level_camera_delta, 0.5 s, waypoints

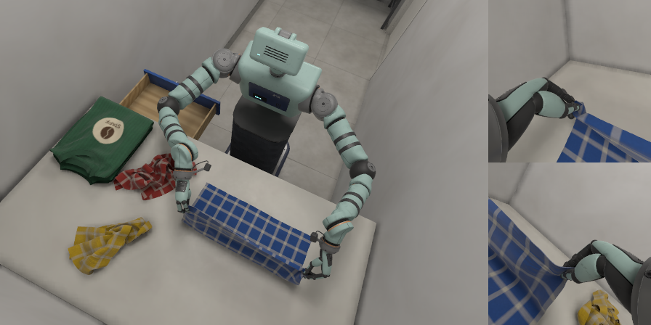R -108 935 272, 11 89 -45, -20 -43 -88, 0, tips 11 35 105, 18 38 104, 4 37 104. L 303 942 73, -58 79 -21, -43 -8 90, 0, tips 19 -40 103, 18 -47 106, 4 -32 100. Base. Camera 1898, 9 89 45, 99 -10 0

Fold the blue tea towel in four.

R525541555499500502500t507537477i495477485m501489493 L522538551492506505500t500468479i498528485m500502498 B500500500
